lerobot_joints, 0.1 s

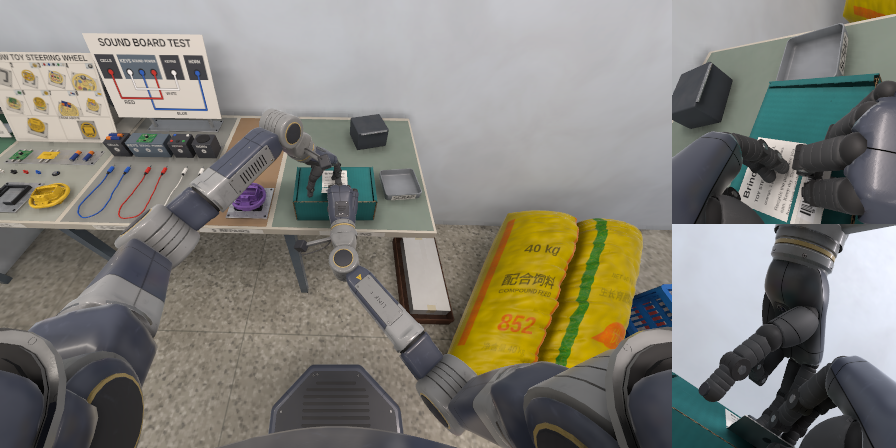R joints -19 12 -18 78 -96 -35 98, 601 2 105, 85 3 -53, 53 1 85, 0, tips 14 40 124, 24 51 126, 6 51 126, -10 43 56, -22 42 51. L joints 15 66 -63 61 60 -69 -9, 619 36 111, -7 7 -99, -71 70 10, 84, tips 15 2 125, 24 -96 126, 7 -97 125, -10 -40 66, -21 -39 60. Torso joints 580. Base. Head 0 54. Camera 107 1 632, 58 0 -81, 0 -100 0
{"right_j1.pos": -19.1, "right_j2.pos": 12.2, "right_j3.pos": -18.2, "right_j4.pos": 77.7, "right_j5.pos": -95.8, "right_j6.pos": -35.5, "right_j7.pos": 98.4, "right_grip.pos": 0, "right_thumb_x.pos": 14.2, "right_thumb_y.pos": 39.5, "right_thumb_z.pos": 123.8, "right_index_x.pos": 23.9, "right_index_y.pos": 50.8, "right_index_z.pos": 125.6, "right_middle_x.pos": 6.2, "right_middle_y.pos": 51.1, "right_middle_z.pos": 125.6, "right_ring_x.pos": -10.1, "right_ring_y.pos": 42.7, "right_ring_z.pos": 55.5, "right_little_x.pos": -21.8, "right_little_y.pos": 41.6, "right_little_z.pos": 50.8, "left_j1.pos": 15.4, "left_j2.pos": 65.7, "left_j3.pos": -62.7, "left_j4.pos": 60.9, "left_j5.pos": 59.5, "left_j6.pos": -68.6, "left_j7.pos": -8.8, "left_grip.pos": 88, "left_thumb_x.pos": 15.4, "left_thumb_y.pos": 2.5, "left_thumb_z.pos": 124.6, "left_index_x.pos": 23.7, "left_index_y.pos": -96.5, "left_index_z.pos": 125.7, "left_middle_x.pos": 6.7, "left_middle_y.pos": -97.2, "left_middle_z.pos": 125.4, "left_ring_x.pos": -9.5, "left_ring_y.pos": -40.1, "left_ring_z.pos": 65.7, "left_little_x.pos": -20.9, "left_little_y.pos": -38.8, "left_little_z.pos": 59.8, "t1.pos": 580.4, "forward.pos": 0.0, "left.pos": 0.0, "turn_left.pos": 0.0, "pan.pos": -0.1, "tilt.pos": 54.1}

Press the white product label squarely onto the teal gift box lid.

{"right_j1.pos": -19.1, "right_j2.pos": 12.3, "right_j3.pos": -18.2, "right_j4.pos": 77.6, "right_j5.pos": -95.7, "right_j6.pos": -35.4, "right_j7.pos": 98.4, "right_grip.pos": 0, "right_thumb_x.pos": 13.9, "right_thumb_y.pos": 48.6, "right_thumb_z.pos": 120.7, "right_index_x.pos": 22.5, "right_index_y.pos": 46.6, "right_index_z.pos": 124.2, "right_middle_x.pos": 5.9, "right_middle_y.pos": 48.0, "right_middle_z.pos": 124.2, "right_ring_x.pos": -10.5, "right_ring_y.pos": 42.2, "right_ring_z.pos": 56.0, "right_little_x.pos": -21.4, "right_little_y.pos": 41.6, "right_little_z.pos": 50.9, "left_j1.pos": 15.4, "left_j2.pos": 64.7, "left_j3.pos": -62.9, "left_j4.pos": 60.5, "left_j5.pos": 59.2, "left_j6.pos": -67.7, "left_j7.pos": -9.3, "left_grip.pos": 88, "left_thumb_x.pos": 15.5, "left_thumb_y.pos": 2.5, "left_thumb_z.pos": 124.7, "left_index_x.pos": 23.6, "left_index_y.pos": -95.9, "left_index_z.pos": 125.3, "left_middle_x.pos": 6.1, "left_middle_y.pos": -96.5, "left_middle_z.pos": 125.3, "left_ring_x.pos": -9.5, "left_ring_y.pos": -40.2, "left_ring_z.pos": 65.3, "left_little_x.pos": -20.7, "left_little_y.pos": -38.7, "left_little_z.pos": 59.8, "t1.pos": 580.4, "forward.pos": 0.0, "left.pos": 0.0, "turn_left.pos": 0.0, "pan.pos": 0.0, "tilt.pos": 54.0}
